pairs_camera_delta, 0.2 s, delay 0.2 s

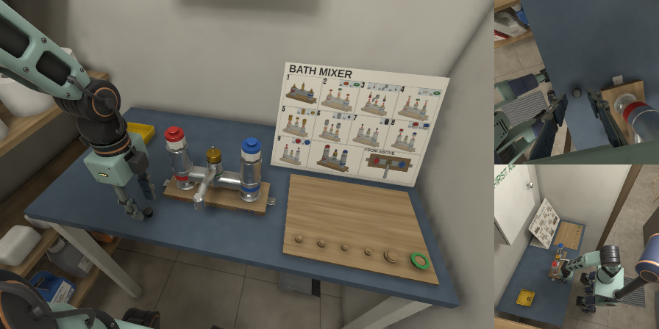R -253 92 564, -2 70 71, 22 -69 69, 46. Base. Camera 528, 2 -70 -71

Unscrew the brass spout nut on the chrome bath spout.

position x=+15 y=-70 z=-64 rotation rx=-0.4 ry=+11.6 rz=+11.6 | base forward=+0 left=+0 turn_left=+0.0
